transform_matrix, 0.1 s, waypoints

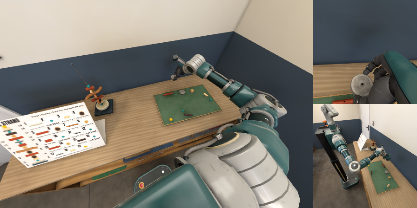R 568 -419 203, 24 29 -93, 78 -63 0, 30, tips 15 16 124, 15 77 125, 6 45 62, -10 43 56, -22 42 51. Base. Head -28 55. Camera 116 -39 687, 51 -26 -82, -46 -89 0
matrix: 0.583 0.777 0.238 0.568 0.721 -0.630 0.289 -0.419 0.375 0.003 -0.927 0.203; gripper: 0.030; thumb: 0.015 0.016 0.124; index: 0.015 0.077 0.125; middle: 0.006 0.045 0.062; ring: -0.010 0.043 0.056; little: -0.022 0.042 0.051
base: 0.000 0.000 0.000
head: -0.481 0.955

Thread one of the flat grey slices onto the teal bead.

matrix: 0.544 0.809 0.223 0.575 0.748 -0.588 0.308 -0.389 0.381 -0.001 -0.925 0.217; gripper: 0.015; thumb: 0.015 0.026 0.123; index: 0.016 0.068 0.124; little: -0.021 0.041 0.052
base: 0.000 0.001 0.000
head: -0.480 0.955
